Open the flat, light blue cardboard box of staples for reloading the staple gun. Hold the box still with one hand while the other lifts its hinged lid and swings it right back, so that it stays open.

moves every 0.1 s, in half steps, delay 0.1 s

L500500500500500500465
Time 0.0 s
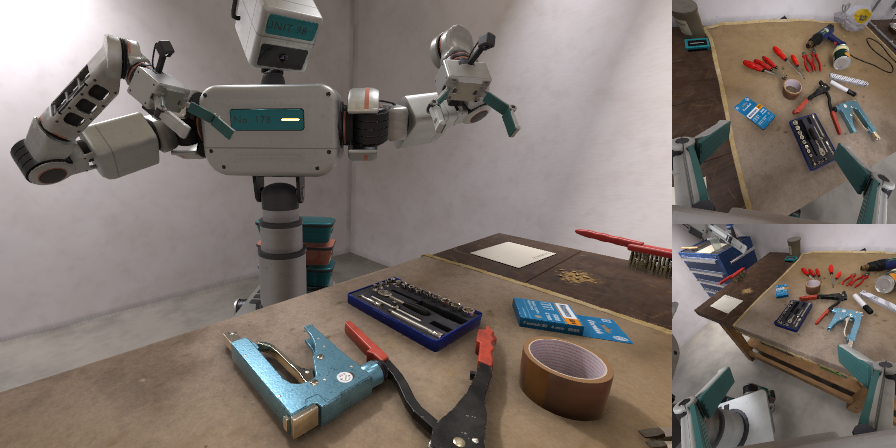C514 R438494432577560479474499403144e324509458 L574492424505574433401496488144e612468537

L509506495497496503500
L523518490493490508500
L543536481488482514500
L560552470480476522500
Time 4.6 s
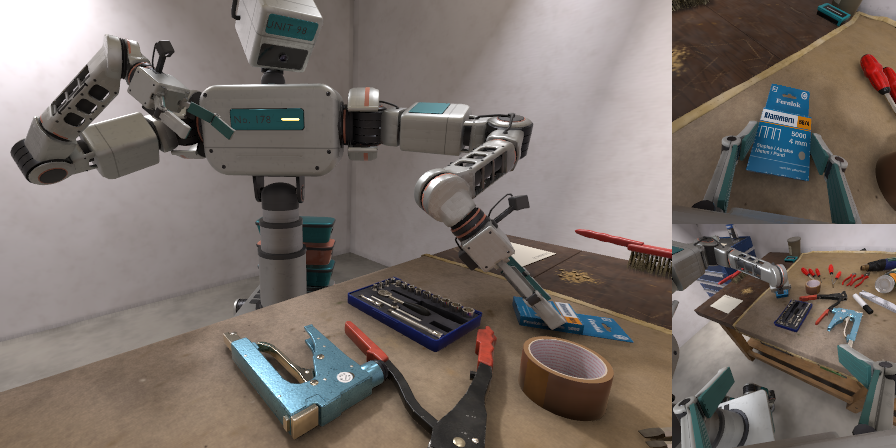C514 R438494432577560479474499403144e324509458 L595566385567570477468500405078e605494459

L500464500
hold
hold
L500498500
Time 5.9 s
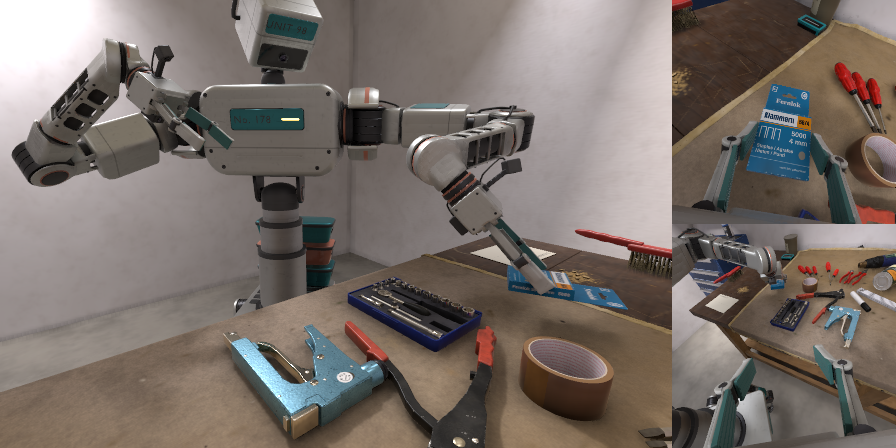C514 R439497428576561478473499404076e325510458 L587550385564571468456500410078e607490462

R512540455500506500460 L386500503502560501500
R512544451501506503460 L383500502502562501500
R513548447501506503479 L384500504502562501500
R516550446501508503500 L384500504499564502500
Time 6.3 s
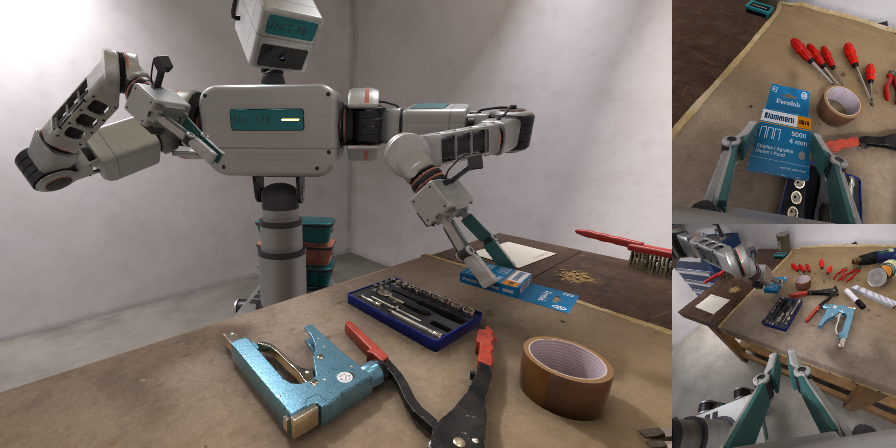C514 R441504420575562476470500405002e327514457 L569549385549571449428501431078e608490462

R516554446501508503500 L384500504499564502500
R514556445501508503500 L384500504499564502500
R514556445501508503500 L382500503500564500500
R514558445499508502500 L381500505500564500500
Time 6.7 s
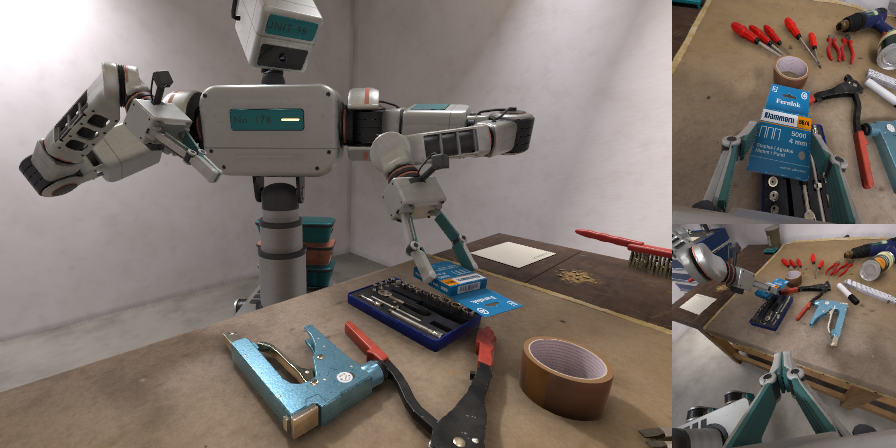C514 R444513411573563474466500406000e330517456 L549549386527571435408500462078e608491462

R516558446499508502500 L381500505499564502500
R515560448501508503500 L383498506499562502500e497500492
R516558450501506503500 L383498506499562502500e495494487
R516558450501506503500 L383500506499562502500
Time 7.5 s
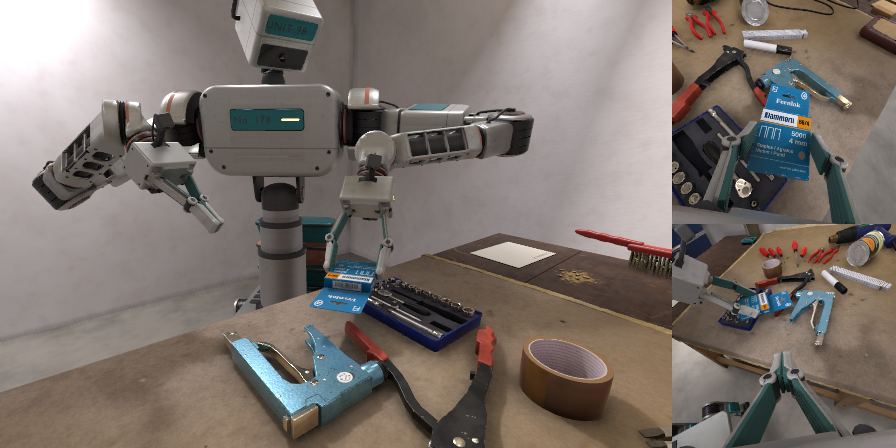C514 R449533394569565469459500409000e338525454 L509549388476571433406501534078e604492457

R513550462501506503500e527524498 L398526506499556502500
R511546468 L427552505499540502500
R511542472500504500500 L458570502499524502500
R508534475500504500500 L484574502
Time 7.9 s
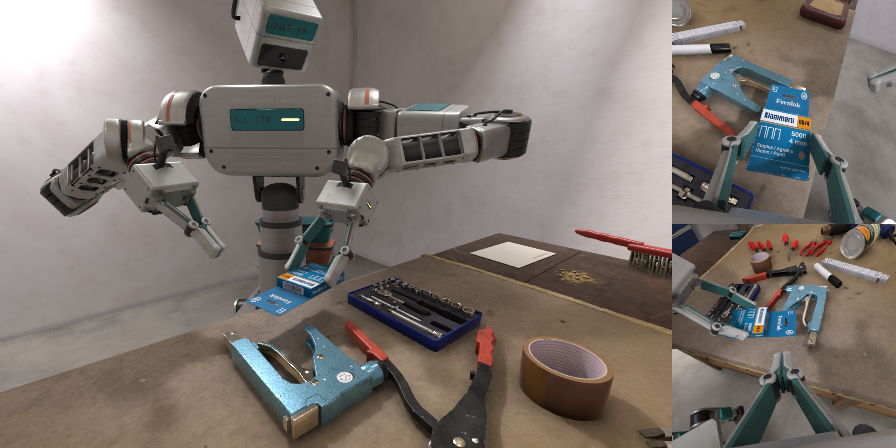C514 R451542387567566467456500410000e342529454 L491553389456571445422501562078e600494451

R508530480 L497564501
R507524483499502502500 L500548500
R505520487499502502500 L500536500
R502512490
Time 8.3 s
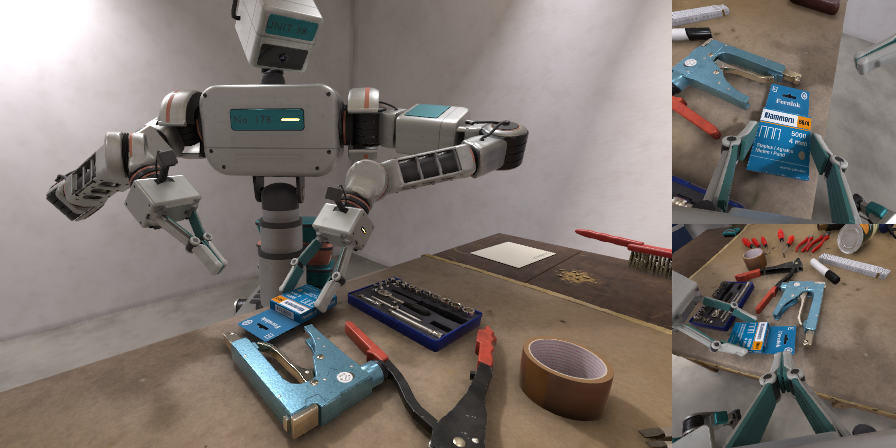C514 R453547383567566466455500411000e345531454 L489564390453570447425500566078e598500450

R502506496500502500500
hold
hold
hold
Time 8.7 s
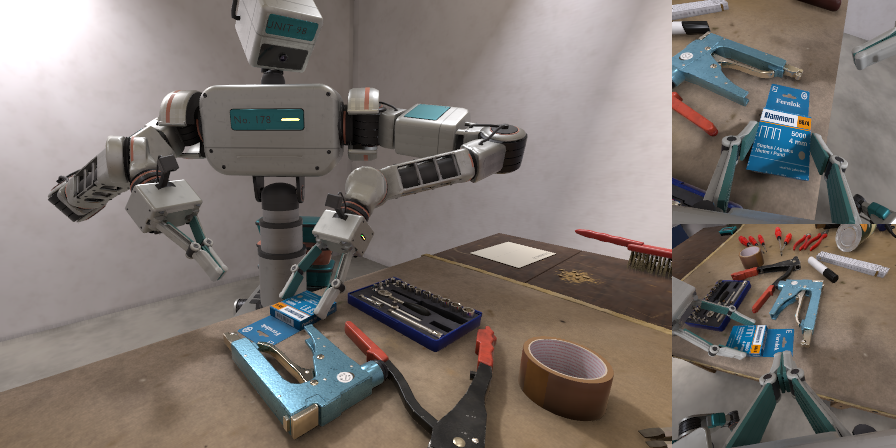C514 R453549382566567465454500411000e346531453 L489567390453570446425500566078e598501450

L500502500501500498517
hold
hold
L501502498500500500500
hold
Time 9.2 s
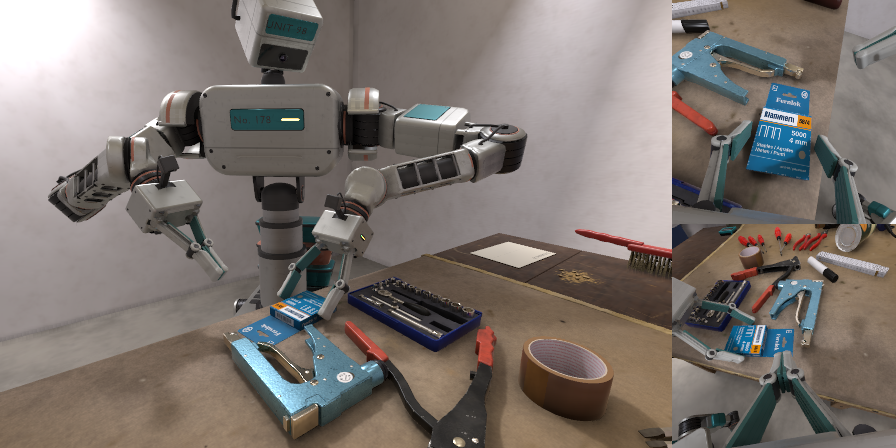C514 R453549382566567465454500411000e346531454 L489567390454571447425500566095e598501449

hold
L502490501
L504472506
L508452512503496503460
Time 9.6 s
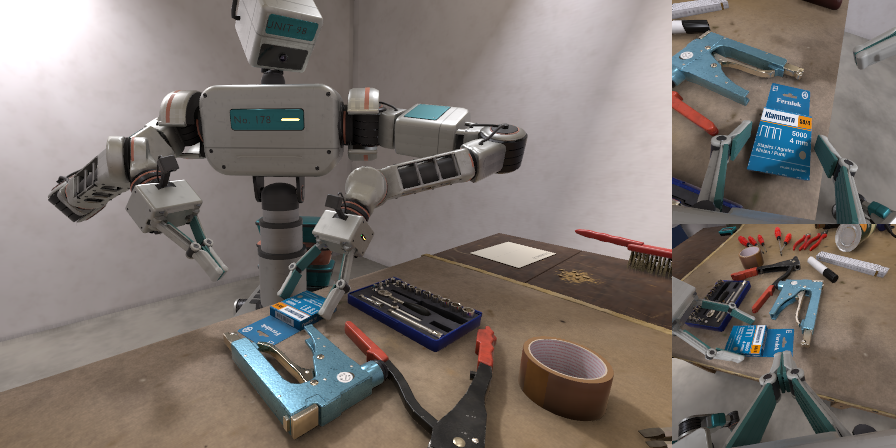C514 R453549382566567465454500411000e346531454 L489566390454571447425500566095e598501450

L514440519510490508460
L516446524522482515460
L517466527531474524460
L517484527540466529471
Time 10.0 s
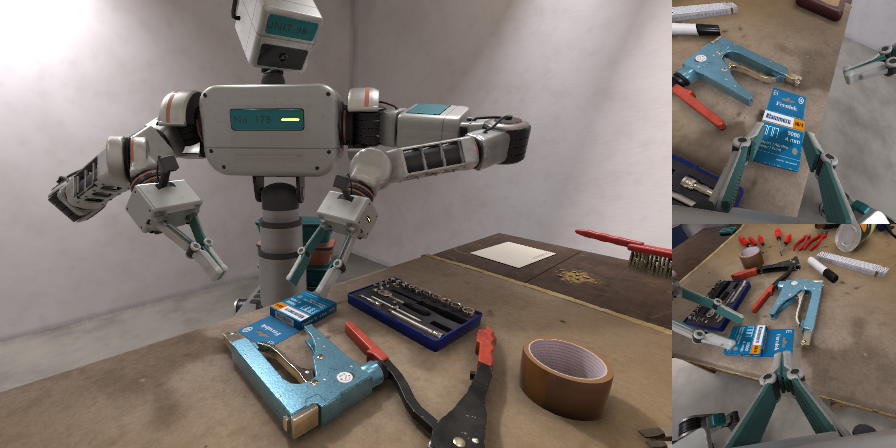C514 R453549382566567465454500411000e346531454 L492557393453572449421491560055e601496452

L516494528545462533500
L518494529546460534500
L516494528546460536500
L518494529545460533500
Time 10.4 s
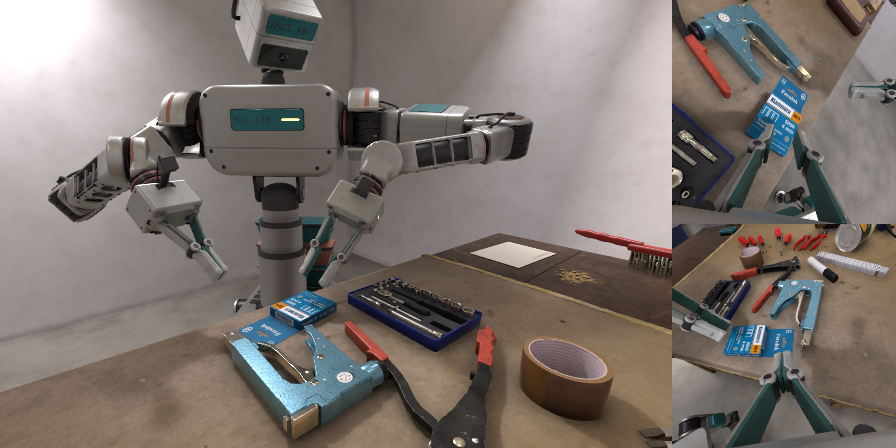C514 R453549382566567465454500411000e346531454 L495556398449575457414462535030e604494457

L516496530545462533500
R506506496 L516496530545462533500
R515514491 L516496528545462533500
R525526486 L515496526541464532500
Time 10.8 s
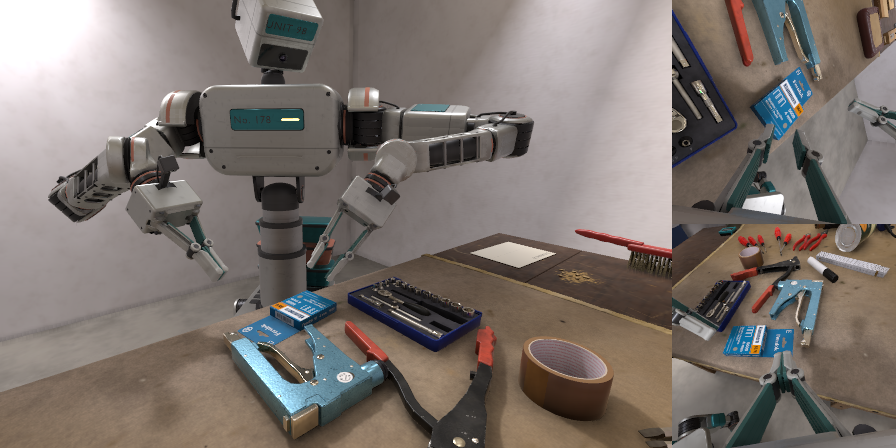C514 R453549382566567465454500411000e346531453 L498555403444574464420440503030e608493464

R535536482 L515496521536468528500
R537538483 L512496518530474523500
R533534483 L507496514523480518500
R522524488 L505498509514488512500
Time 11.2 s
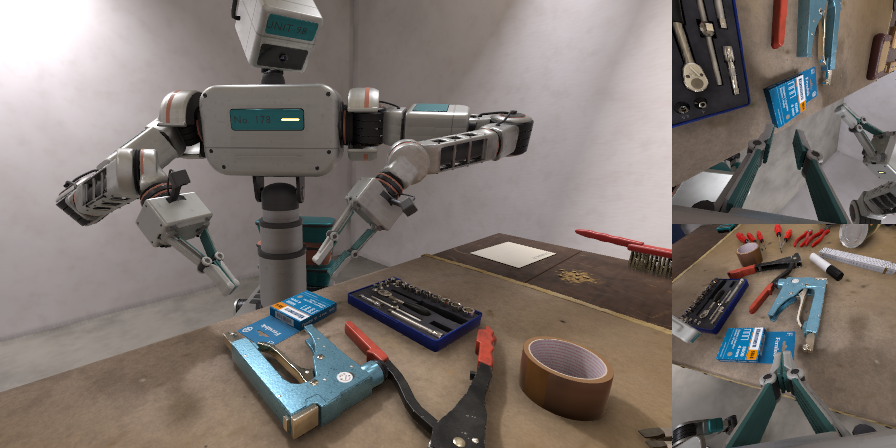C514 R459555379566567466454500411000e351533452 L500554406438572468432431475030e611492470

L502500505508494506500
hold
hold
hold
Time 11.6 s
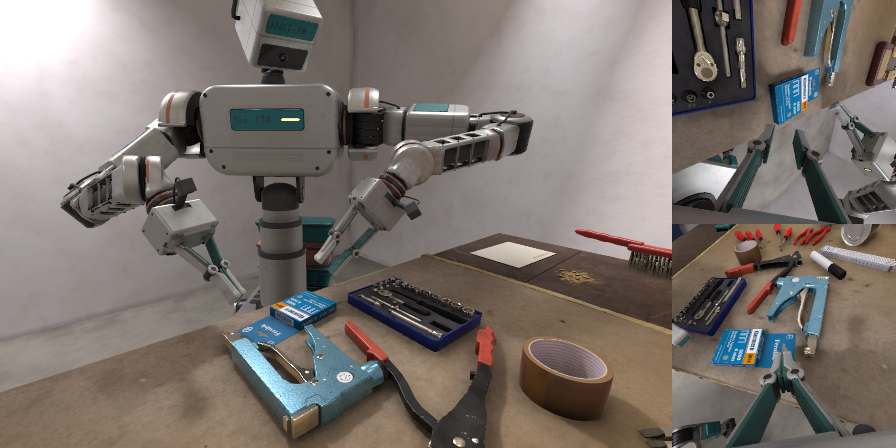C514 R461557378566567465454500411000e354534452 L500554407437571469436430469030e612492472

R509514495 L493512497
R516530492 L487524495
R520542489 L480536492
R520544489 L478540491
R513540490 L477538488e483512467
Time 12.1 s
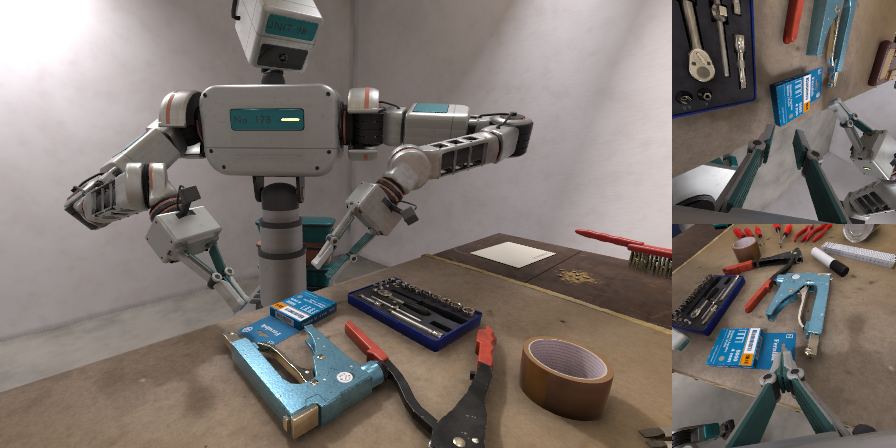C514 R463561377566567466454500411000e356536452 L499557407437571470436430469030e611493469

R509534495 L477536488
R503530497 L479526487
R500526500 L482520486
R500518500 L486510488
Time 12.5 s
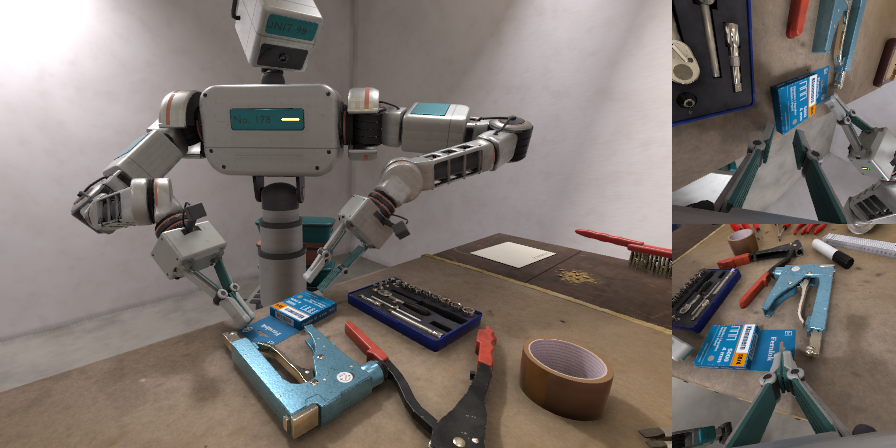C514 R465567375566567466454500411000e359538453 L495563405437571469436430469030e608496464

L488504487
L494502489
hold
hold
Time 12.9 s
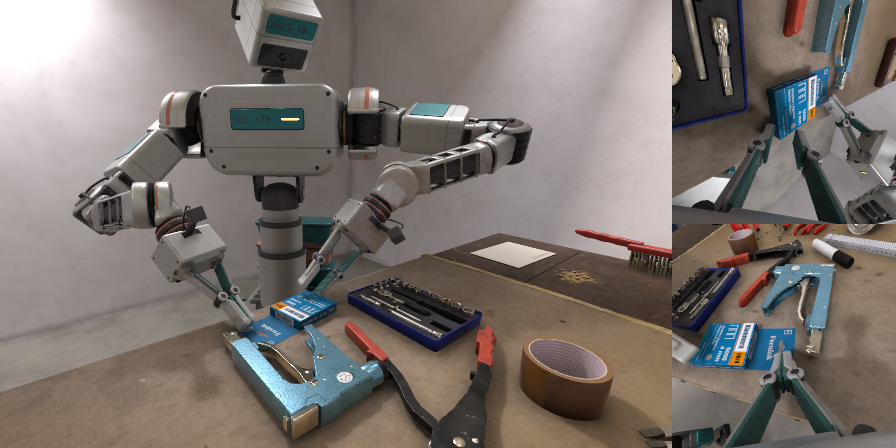C514 R465568375567566465454499411000e359539453 L493565403437571470436430469030e606497461

L497494497
L497488497
L497476497
L496464494
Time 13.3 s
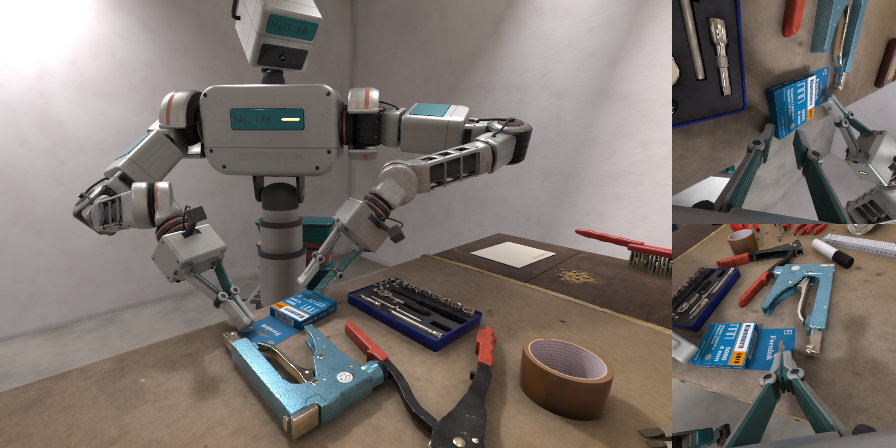C514 R465568375567566465454499411000e359539453 L493564403437571470436430469031e606497461

L493454491
L490446487
L484442481
L478440476
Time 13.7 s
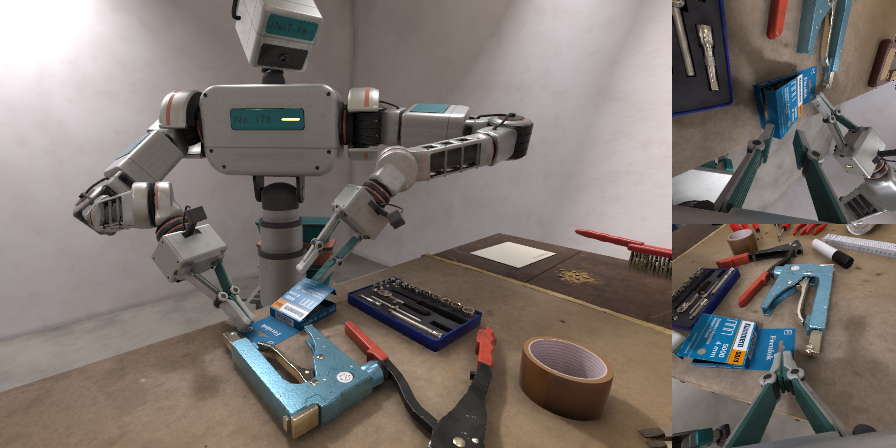C514 R465568375566566465453499411000e359539453 L492556402437572470436430468031e606494461

L472442469
L466444462
L460448455
L456456449499502502500
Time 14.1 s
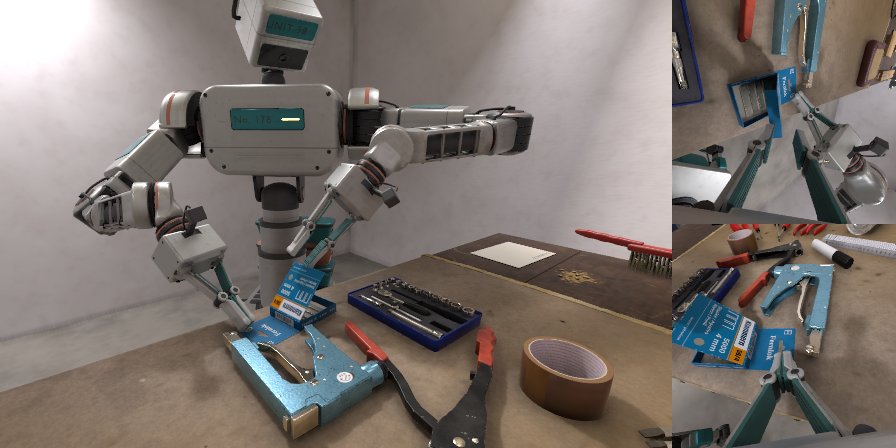C514 R465568375566566465454499411000e359539453 L488546397437572469436430469030e604491456

L451464445
L450476443e454488442
L448486442
L446496441
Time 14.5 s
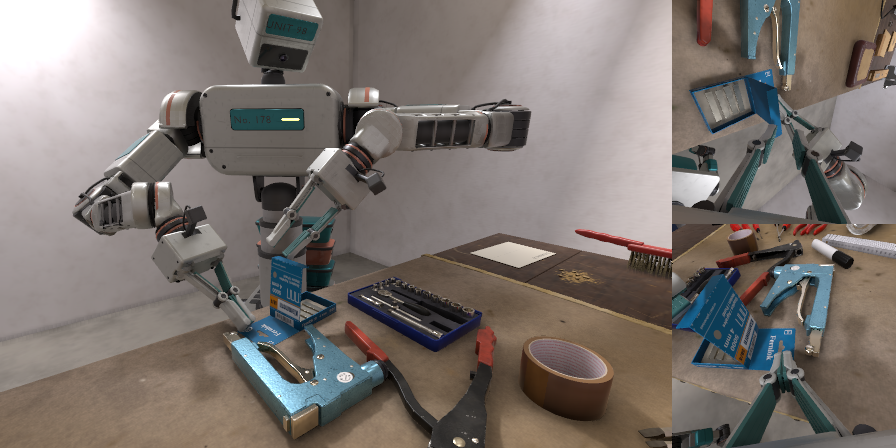C514 R465568375567566465454499411000e359539453 L480539388437571470436430469029e598489447

L448506442
L449516445
L456522449
L462528456
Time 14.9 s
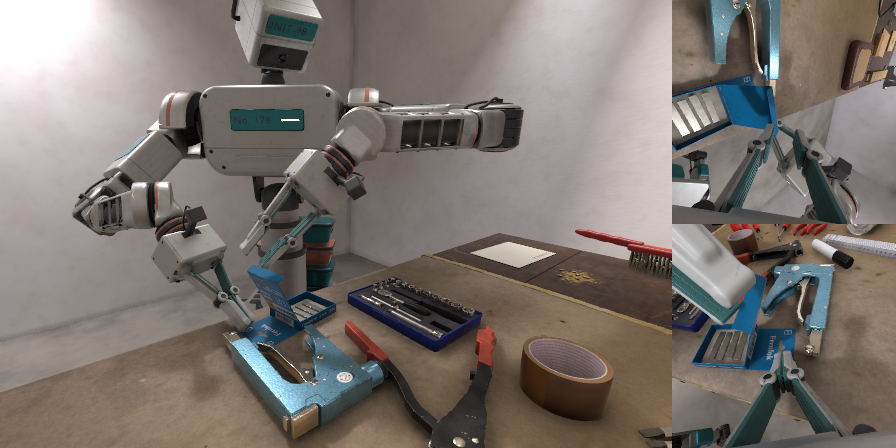C514 R465568375567566465454499411000e359539453 L471540379437571470436430469030e589489438

L471528464
L477526471
L484522481
L490516487
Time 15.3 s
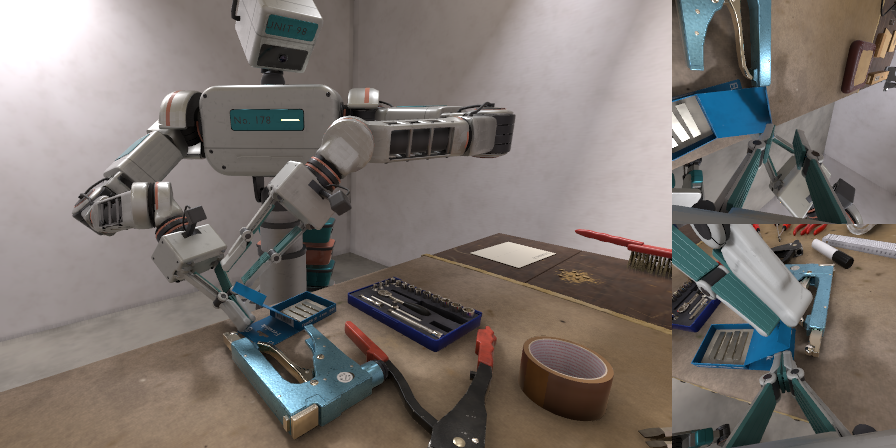C514 R465568375567566465454499411000e359539453 L466545373436571470436430469030e582492433

L495510491
hold
hold
hold
